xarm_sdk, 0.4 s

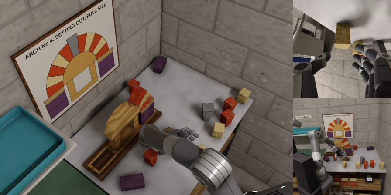R 454 -11 136, -15 -78 -61, 98 -18 0, 64, tips 0 -45 175, 30 43 178, 0 43 178, -30 43 178. Base. Camera -118 476 1376, 59 -25 -77, -40 -92 -1
arm.set_servo_cartesian([454.1, -11.3, 135.7, -179.7, 52.3, 79.8])
arm.set_gripper_position(360)
arm.move_thumb(0.0, -44.9, 175.4)
arm.move_index(30.3, 43.0, 178.0)
arm.move_middle(0.0, 42.9, 178.0)
arm.move_ring(-30.3, 43.1, 177.9)
base.move(0.0, 0.0, 0.0)

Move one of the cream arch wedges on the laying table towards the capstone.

arm.set_servo_cartesian([449.3, -31.2, 81.9, -179.6, 52.4, 79.8])
arm.set_gripper_position(366)
arm.move_thumb(0.0, -45.9, 175.5)
arm.move_index(30.3, 43.3, 178.0)
arm.move_middle(0.0, 43.3, 178.0)
arm.move_ring(-30.3, 43.5, 178.0)
